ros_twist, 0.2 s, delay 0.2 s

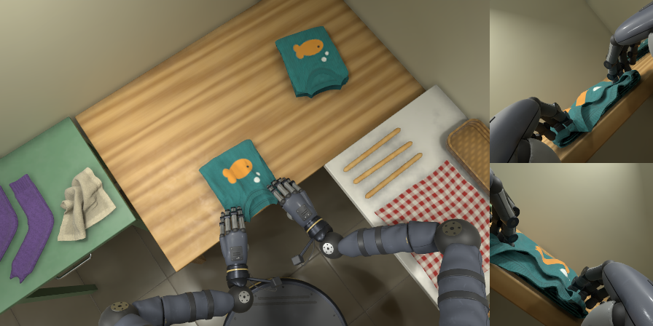R 516 54 798, 55 42 -72, 57 44 69, 55, tips 15 13 125, 21 85 126, 4 81 126, -12 81 122, -27 83 109. L 439 172 791, 69 4 -72, -72 -5 -69, 72, tips 15 -4 125, 21 -92 126, 4 -91 125, -12 -89 122, -28 -90 109. Base. Camera 297 162 1990, 26 -1 -96, -3 -100 0

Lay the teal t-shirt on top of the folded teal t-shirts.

right_twist: {linear: {x: -0.007, y: -0.003, z: 0.006}, angular: {x: 0.04, y: -0.05, z: 0.00}}
right_gripper: {position: 0.044}
right_thumb: {thumb_x: 0.000, thumb_y: 0.009, thumb_z: 0.000}
right_index: {index_x: 0.000, index_y: -0.006, index_z: 0.000}
right_middle: {middle_x: 0.000, middle_y: -0.012, middle_z: 0.000}
right_ring: {ring_x: 0.000, ring_y: -0.011, ring_z: 0.000}
right_little: {little_x: 0.000, little_y: -0.011, little_z: 0.000}
left_twist: {linear: {x: -0.004, y: -0.008, z: 0.009}, angular: {x: 0.00, y: 0.00, z: 0.00}}
left_gripper: {position: 0.062}
left_thumb: {thumb_x: 0.000, thumb_y: -0.007, thumb_z: 0.000}
left_index: {index_x: 0.000, index_y: 0.007, index_z: 0.000}
left_middle: {middle_x: 0.000, middle_y: 0.012, middle_z: 0.000}
left_ring: {ring_x: 0.000, ring_y: 0.005, ring_z: 0.000}
left_little: {little_x: 0.000, little_y: 0.012, little_z: 0.000}
cmd_vel: {linear: {x: 0.000, y: 0.000}, angular: {z: 0.00}}
